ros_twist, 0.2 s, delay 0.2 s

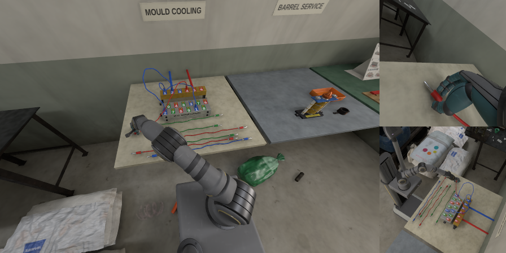R 538 414 15, -1 10 -100, 86 51 4, 21, tips 12 22 104, 20 56 105, 5 56 105. Base. Head -9 52. Camera 13 147 674, 62 -9 -78, -15 -99 0

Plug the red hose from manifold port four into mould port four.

twist: {linear: {x: -0.002, y: -0.001, z: 0.012}, angular: {x: 0.00, y: 0.00, z: 0.00}}
gripper: {position: 0.017}
thumb: {thumb_x: -0.001, thumb_y: 0.017, thumb_z: -0.001}
index: {index_x: 0.000, index_y: -0.015, index_z: 0.000}
middle: {middle_x: 0.001, middle_y: -0.027, middle_z: 0.001}
cmd_vel: {linear: {x: 0.000, y: 0.000}, angular: {z: 0.00}}
head: {pan: 0.00, tilt: 0.00}
